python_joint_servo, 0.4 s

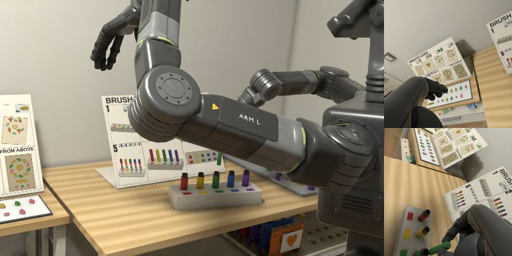R joints 107 46 -93 122 69 -64 54, 459 -87 173, 3 1 -100, 87 49 3, 1, tips 15 35 124, 16 56 125, 7 45 63, -10 42 56, -22 42 51. L joints 116 49 -61 91 -101 106 -143, 500 283 417, 0 0 -100, -100 0 0, 96, tips 15 12 123, 21 -106 124, 4 -106 125, -13 -107 122, -28 -104 102. Torso joints 237. Base. Camera -176 999 543, 55 -80 -25, -81 -58 8
right.servo_j([1.871, 0.798, -1.631, 2.127, 1.207, -1.125, 0.937])
right.gripper.move(0.001)
right.move_thumb(0.015, 0.035, 0.124)
right.move_index(0.016, 0.056, 0.125)
right.move_middle(0.007, 0.045, 0.063)
right.move_ring(-0.010, 0.042, 0.056)
right.move_little(-0.022, 0.042, 0.051)
left.servo_j([2.027, 0.853, -1.073, 1.582, -1.760, 1.852, -2.487])
left.gripper.move(0.096)
left.move_thumb(0.015, 0.012, 0.123)
left.move_index(0.021, -0.106, 0.124)
left.move_middle(0.004, -0.106, 0.125)
left.move_ring(-0.013, -0.107, 0.122)
left.move_little(-0.028, -0.104, 0.102)
torso.move(0.237)
base.move(0.000, 0.000, 0.000)

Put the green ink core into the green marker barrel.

right.servo_j([1.860, 0.786, -1.633, 2.125, 1.183, -1.120, 0.954])
right.gripper.move(0.000)
right.move_thumb(0.017, 0.047, 0.119)
right.move_index(0.018, 0.044, 0.120)
right.move_ring(-0.010, 0.043, 0.056)
right.move_little(-0.021, 0.041, 0.052)
